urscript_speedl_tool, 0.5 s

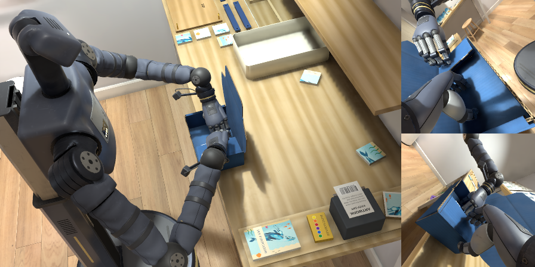R -75 1171 938, 32 89 31, -25 -24 94, 56, tips 15 12 124, 21 84 126, 4 82 125, -12 83 122, -27 85 109. L -105 1232 1069, 9 100 1, -26 1 97, 55, tips 15 -12 124, 21 -82 125, 4 -82 125, -13 -82 121, -27 -84 109. Base. Camera 2030, -10 75 66, 99 13 0

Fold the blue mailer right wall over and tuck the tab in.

speedl(in_tool([-0.003, -0.001, 0.008, 0.14, -0.05, -0.04]), a=5) # right
rq_move(110) # right
set_thumb([0.000, 0.000, 0.000]) # right
set_index([0.000, -0.004, 0.000]) # right
set_middle([0.000, 0.000, 0.000]) # right
set_ring([0.000, 0.000, 0.000]) # right
set_little([0.000, 0.000, 0.000]) # right
speedl(in_tool([0.000, 0.000, 0.000, 0.00, 0.00, 0.00]), a=5) # left
rq_move(100) # left
set_thumb([0.001, 0.002, 0.001]) # left
set_index([0.000, 0.000, 0.000]) # left
set_middle([0.000, 0.000, 0.000]) # left
set_ring([0.000, 0.000, 0.000]) # left
set_little([0.000, 0.000, 0.000]) # left
set_base([0.000, 0.000, 0.000])
